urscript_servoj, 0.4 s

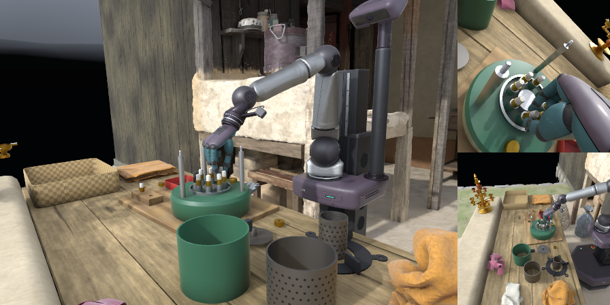R joints -28 15 -39 99 22 34 -20, 569 -22 120, 0 -1 -100, 100 -4 0, 3, tips 15 33 124, 16 58 126, 7 45 65, -10 42 58, -22 40 53. Torso joints 440. Base. Camera 1136 675 347, -64 -74 -19, -75 66 -4
servoj([-0.4854, 0.2577, -0.6846, 1.7225, 0.3907, 0.5993, -0.3459])
rq_move(246)
set_thumb([0.015, 0.033, 0.124])
set_index([0.016, 0.058, 0.126])
set_middle([0.007, 0.045, 0.065])
set_ring([-0.010, 0.042, 0.058])
set_little([-0.022, 0.040, 0.053])
set_torso([0.440])
set_base([0.000, 0.000, 0.0000])

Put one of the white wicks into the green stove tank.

servoj([-0.4775, 0.2638, -0.6763, 1.7326, 0.4013, 0.5842, -0.3565])
rq_move(254)
set_thumb([0.015, 0.041, 0.123])
set_index([0.017, 0.050, 0.123])
set_middle([0.006, 0.045, 0.065])
set_ring([-0.010, 0.041, 0.058])
set_little([-0.021, 0.040, 0.053])
